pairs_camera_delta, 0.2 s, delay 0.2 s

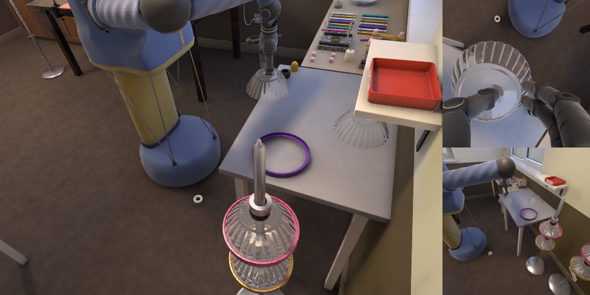R 195 -338 1214, 10 56 83, -2 -83 56, 32, tips 0 -36 176, 15 19 178, -15 19 178. Base. Camera 1500, -10 -69 -71

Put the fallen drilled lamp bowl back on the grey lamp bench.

position x=+2 y=+0 z=-1 rotation rx=-0.2 ry=+0.6 rz=-0.1 grip=-15 thumb thumb_x=+0 thumb_y=+6 thumb_z=-1 index index_x=+0 index_y=-5 index_z=-2 middle middle_x=+0 middle_y=-6 middle_z=-2
